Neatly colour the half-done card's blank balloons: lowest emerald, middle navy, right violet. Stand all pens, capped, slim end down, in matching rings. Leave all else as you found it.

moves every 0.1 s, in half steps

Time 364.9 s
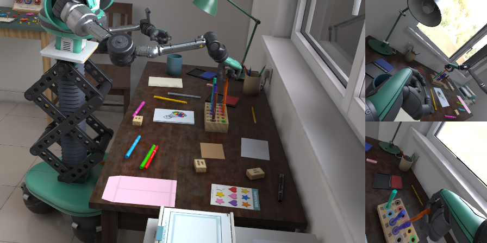C527 R558650643504600506585493552002t518534606i519557607m507545563r490542556l478542551e454614614 L483647771495518402400500505014t517474607i518433608m506456574r490460566l478461559e381649799

R500510500
R500512500
R500512500
R500512500
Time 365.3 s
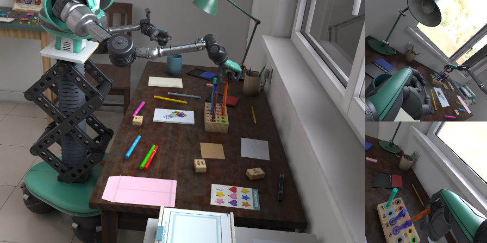C527 R558653643504600506585493552002t518534606i519557607m507545563r490542556l478542551e454615614 L483647771495518402400500505014t517474607i518433608m506456574r490460566l478461559e381649799

R498512501
R498512501
R500512500
R500510500
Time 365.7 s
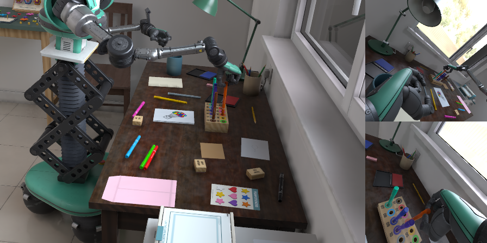C527 R558655643504600506585493552002t518534606i519557607m507545563r490542556l478542551e454616615 L483647771495518402400500505014t517474607i518433608m506456574r490460566l478461559e381649799

R500510500
R500510500
R500512500
R500512500
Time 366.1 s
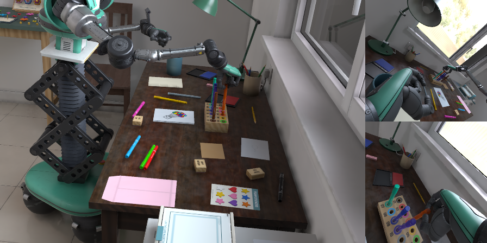C527 R558658643504600506585493552002t518534606i519557607m507545563r490542556l478542551e454617615 L483647771495518402400500505014t517474607i518433608m506456574r490460566l478461559e381649799

R500510500
R500510500
R499508498
R499508498
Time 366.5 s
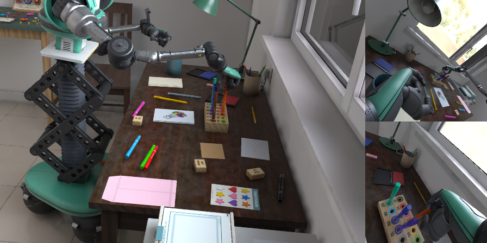C527 R558660644504600506585493552002t518534606i519557607m507545563r490542556l478542551e454618615 L483647771495518402400500505014t517474607i518433608m506456574r490460566l478461559e381649799

hold
hold
hold
Rt500507497i501493497r500501500
Rt500502499i501497499
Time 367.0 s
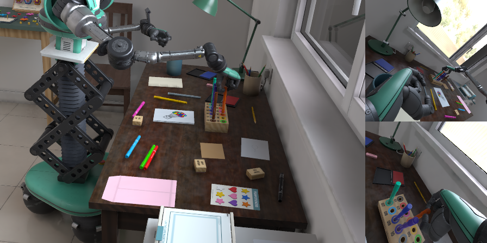C527 R558661643504600506585493552002t518534606i518557608m507545563r490542556l478542551e454618615 L483647771495518402400500505014t517474607i518433608m506456574r490460566l478461559e381649799

Rt500499500i500501500r500499500
Rt500498500r500499500
Rt500497500i499502499
Rt500497500i499502499
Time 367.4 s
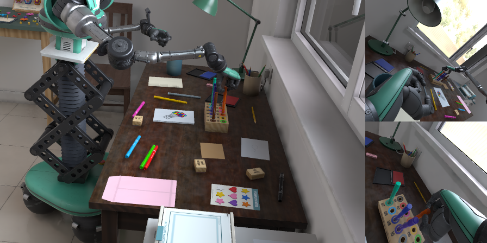C527 R558660643504600506585493552004t517532606i518559608m507545563r490542556l478542551e454618615 L483647771495518402400500505014t517474607i518433608m506456574r490460566l478461559e381649799

Rt500496500i499504500
Rt500498500i499505500m500499503r500499502l500499502
Rm500499506r500499504l500499503
Ri500502500m500500507l501498506
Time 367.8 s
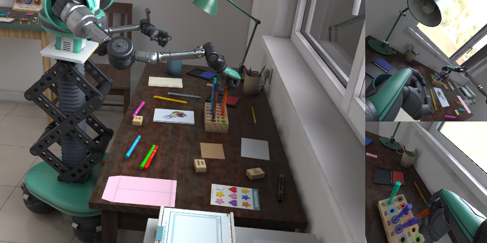C527 R558660643504600506585493552010t517529606i518564607m507544565r491541558l478541552e454618615 L483647771495518402400500505014t517474607i518433608m506456574r490460566l478461559e381649799

Rm500500506r500499506l500499504
Rm499500506l500500503
Rr500500504l500500502
Rr499500503l501499503
